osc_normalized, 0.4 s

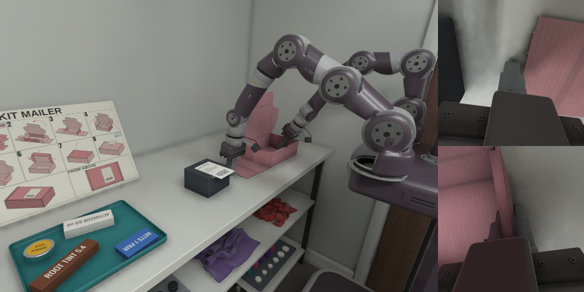R 518 -170 22, 51 -1 -86, -2 -100 0, 14. L 514 234 13, 9 -1 -100, -2 -100 1, 0. Base. Camera -14 902 423, 62 -70 -34, -74 -67 4

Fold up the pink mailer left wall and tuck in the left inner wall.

[0.000, 0.000, 0.000, 0.000, 0.000, 0.000, 0.75, 0.001, -0.033, 0.015, -0.002, 0.003, 0.014, 1.00, 0.000, 0.000, 0.000]
